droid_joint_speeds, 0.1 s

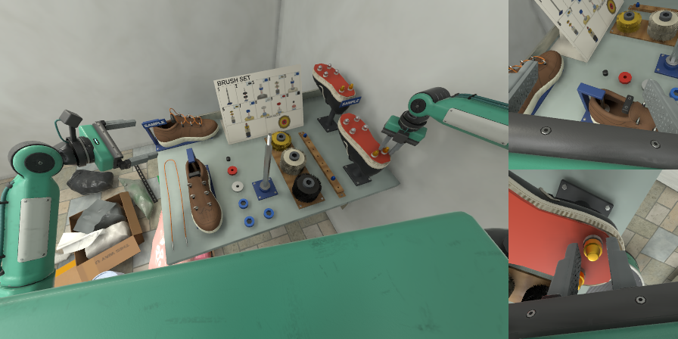R joints 60 81 -77 93 84 -73 -122, 499 -586 196, 1 0 -100, -72 -70 0, 27. L joints 10 35 2 124 74 -70 136, 550 230 353, 55 -71 -44, -83 -47 -29, 110. Torso joints 788. Base. Camera 124 -14 766, 54 -10 -83, -18 -98 0

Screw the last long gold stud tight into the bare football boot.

[0.66, 0.01, -0.73, 0.00, 0.09, 0.06, -2.21, 0.75, 0.03, 0.01, 0.00, 0.00, 0.01, -0.02, 0.02, 0.00, -0.012, 0.000, 0.000, 0.00]
